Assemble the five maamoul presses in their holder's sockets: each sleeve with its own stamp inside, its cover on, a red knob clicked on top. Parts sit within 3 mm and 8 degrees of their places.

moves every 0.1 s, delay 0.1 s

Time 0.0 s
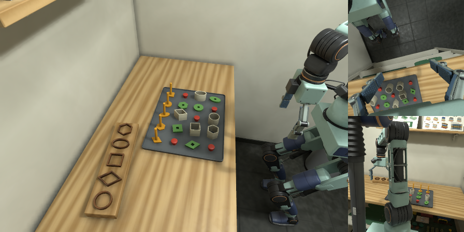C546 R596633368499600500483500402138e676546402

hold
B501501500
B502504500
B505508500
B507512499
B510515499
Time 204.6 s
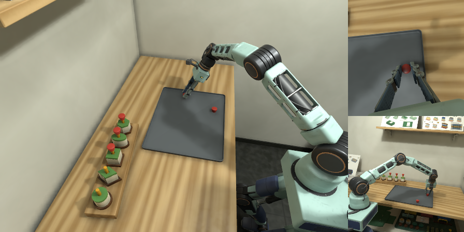C546 R516689477455589499498500600029e572595400

hold
hold
hold
R496494493
R491487485
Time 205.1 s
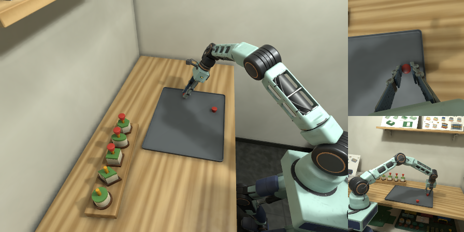C546 R516689477455589499498500600028e572595400

R483482472
R477480461
R474481456500499500500
R474484455500498500500
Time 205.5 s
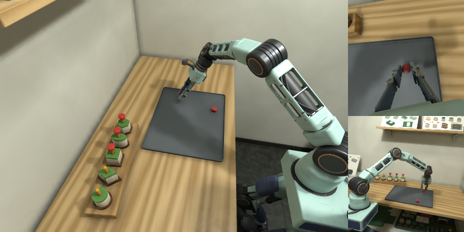C546 R508681463454589499498500600028e569586390

R473487454499498499500
R473488453499497499500
R472488453500497500500
R473489454500498500500
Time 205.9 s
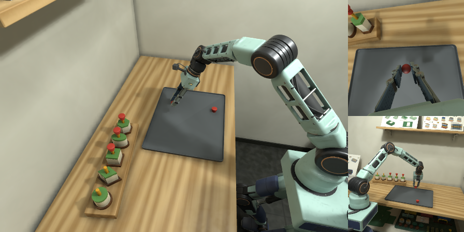C546 R498675443455589498495500600028e567576376

R473490454499498500500
R473490454499497500500
R473490454500497500500
R472489454500497500500
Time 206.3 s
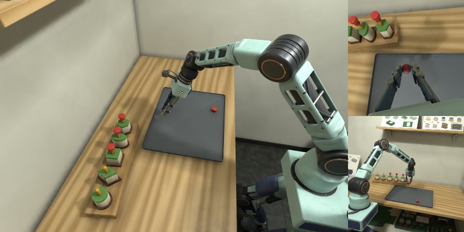C546 R487671422455589496491500600028e566570364

R472489453500497500500
R472489453500497500500
R473490455499497500500
R472490454499497500500
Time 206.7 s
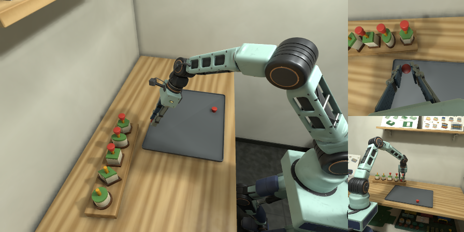C546 R475666401455589494487500599028e566567352

R472490453500497500500
R472489453
R473489455500498500500
R472489454500497500500
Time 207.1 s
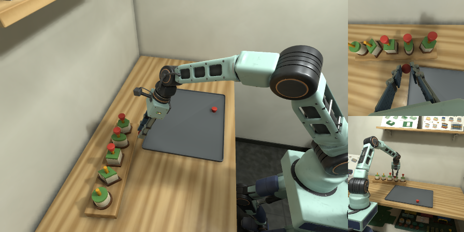C546 R464661380455589493484500599028e564567342

R472490454
R472490454500498501500
R473490454
R475491457500498501500
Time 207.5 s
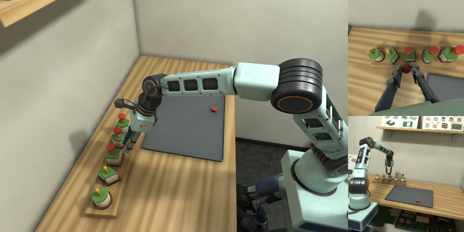C546 R453657360456589491480500598028e562569333

R480493466
R485494475499499500500
R491496486
R495498493
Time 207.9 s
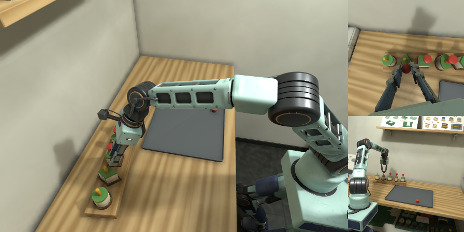C546 R446654346456589490479500598028e559573327

hold
hold
R500500500
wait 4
R492502500
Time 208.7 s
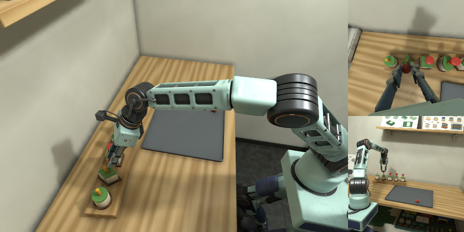C546 R445654345456589490479500598028e558573326

R484504499
R481507499
R483508499
R489508499
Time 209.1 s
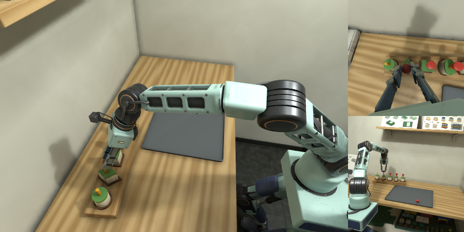C546 R440655344456589490479500598028e554578327

R495508500
R498508500
R500509500e499501502
R500508500e500500502
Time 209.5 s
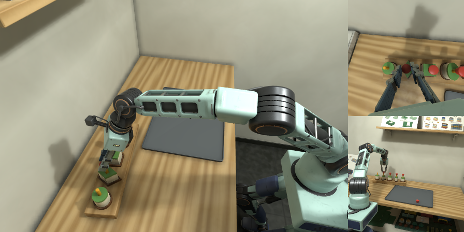C546 R437659344456589490479500598028e551582328

R500505500e500500501
hold
hold
R500502500
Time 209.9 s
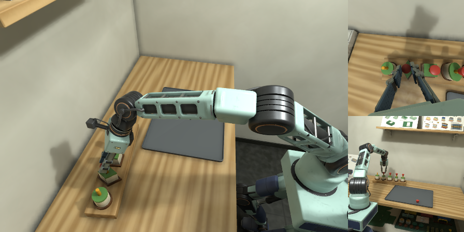C546 R436661344455589490479500598028e551582328

hold
R500503500
R500507500
R501512500
R501514500
R500515500
R500515500
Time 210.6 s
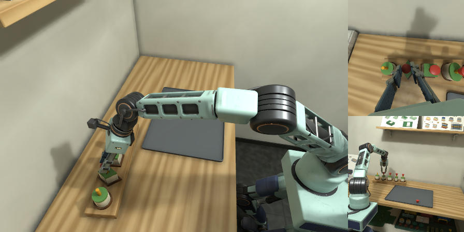C546 R437661344454588490479500598028e551582328

R500514500501500498500
R500510500
R500505500
R500500501
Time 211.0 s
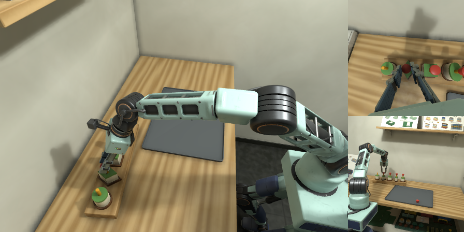C546 R437661344454588490479500598028e551582328

R500496501
R500495500
R500496500
R500501500
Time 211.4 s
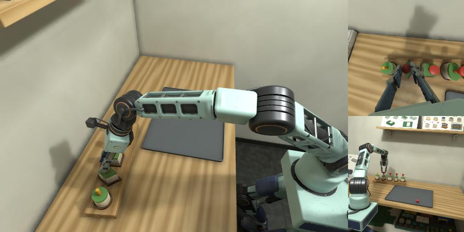C546 R437660344456589491479500598028e551582328

R500505500
R500506500
R500504500
R500503500
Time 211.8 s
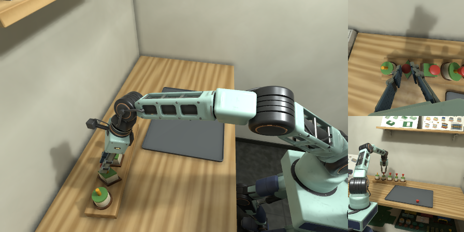C546 R437661344456589491479500598028e551582328

hold
hold
R500503500500500499516
hold
R499502500500500500500
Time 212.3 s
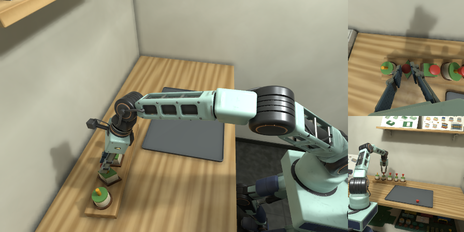C546 R437662344456589491479500598031e551582328

hold
hold
hold
R509497501
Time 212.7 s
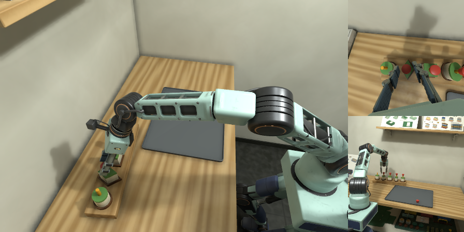C546 R436662344456589490479500598045e551582328

R519494504
R532490510
R543490516500500500507
R547492521
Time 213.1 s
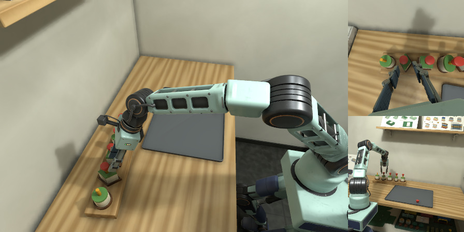C546 R447659347455589491479500598045e556575327

R546497525500501499500
R545501530
R543503531500501499500
R543505533500502499500
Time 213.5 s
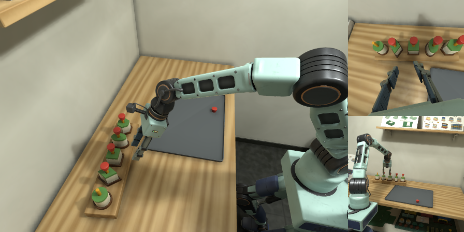C546 R466658360455589491480499598052e570563332

R541506534500502499500
R538508535500502499500
R538509536500503499500
R538509536
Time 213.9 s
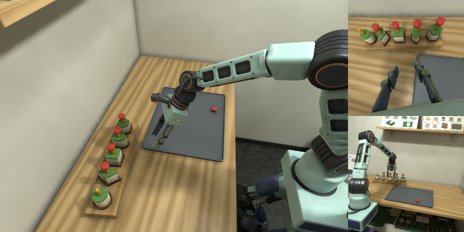C546 R483661376455589493483500599052e578557338

R538508535500502499500
R538509536500503499500
R538509536500503499500
R538509536500503500500
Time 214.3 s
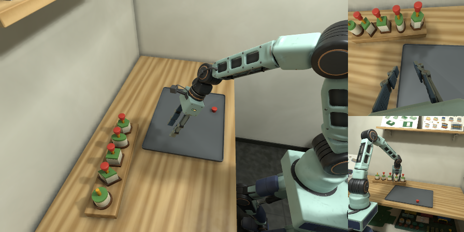C546 R499665392455589494487500599052e583554345

R539509536500503500500
R538509536
R538509536500502499500
R537509535500503499500
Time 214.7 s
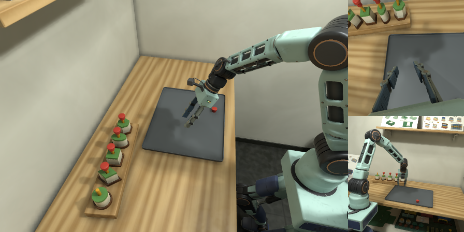C546 R515669408454589496490500600052e586554352

R538509536500503500500
R538509536500503500500
R537508536
R538509536500502499500
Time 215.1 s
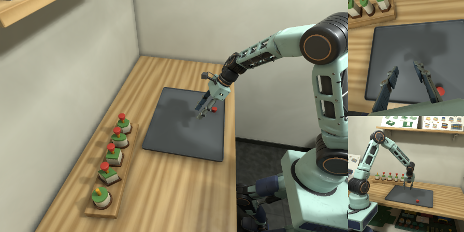C546 R531673425454589498494500600052e587556360

R538509536500502500500
R537509535500502500500
R534507533500502500500
R527506526
